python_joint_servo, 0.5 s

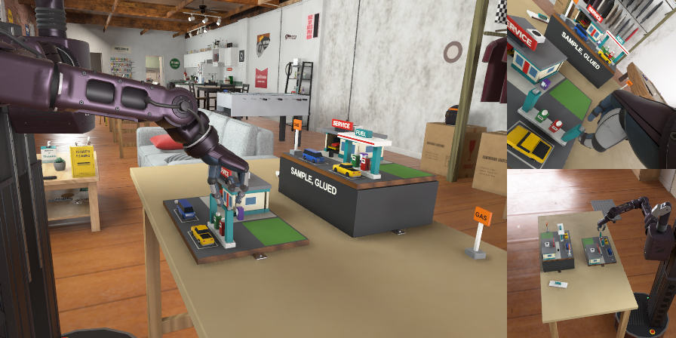R joints 109 88 -120 112 75 -41 17, 452 -354 960, 4 1 -100, 97 24 4, 12, tips 13 22 104, 13 57 105, 5 36 62, -8 34 55, -18 32 50. Torso joints 678. Base. Camera 384 -1007 1187, 16 96 -25, 99 -16 3
arm.servo_j([1.894, 1.532, -2.100, 1.959, 1.316, -0.707, 0.291])
arm.gripper.move(0.012)
arm.move_thumb(0.013, 0.022, 0.104)
arm.move_index(0.013, 0.057, 0.105)
arm.move_middle(0.005, 0.036, 0.062)
arm.move_ring(-0.008, 0.034, 0.055)
arm.move_little(-0.018, 0.032, 0.050)
torso.move(0.678)
base.move(0.000, 0.000, 0.000)

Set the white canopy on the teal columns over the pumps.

arm.servo_j([1.938, 1.550, -2.033, 1.974, 1.377, -0.809, 0.257])
arm.gripper.move(0.016)
arm.move_thumb(0.013, 0.019, 0.104)
arm.move_index(0.013, 0.059, 0.105)
arm.move_little(-0.017, 0.032, 0.050)
